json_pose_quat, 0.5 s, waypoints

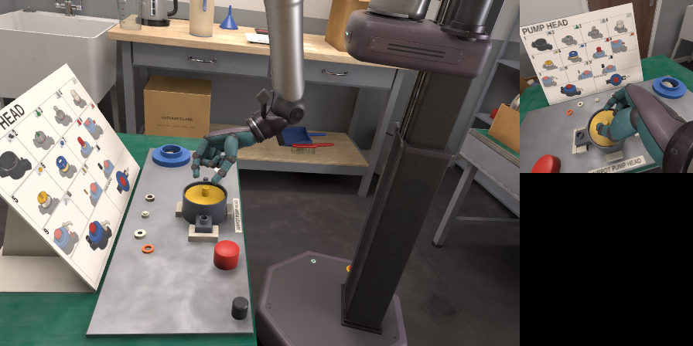R 392 314 107, 15 69 -71, 98 -21 0, 16, tips 15 25 124, 15 69 125, 6 43 74, -10 40 66, -21 39 60. Camera 199 975 512, 11 -87 -49, -97 -19 12
{"arm": {"position": [0.392, 0.314, 0.107], "rotation": [0.242, -0.719, -0.579, -0.297], "gripper": 0.016, "thumb": [0.015, 0.025, 0.124], "index": [0.015, 0.069, 0.125], "middle": [0.006, 0.043, 0.074], "ring": [-0.010, 0.040, 0.066], "little": [-0.021, 0.039, 0.060]}}

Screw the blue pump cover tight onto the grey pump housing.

{"arm": {"gripper": 0.096, "thumb": [0.015, -0.012, 0.123], "index": [0.024, 0.106, 0.125], "middle": [0.004, 0.105, 0.125]}}
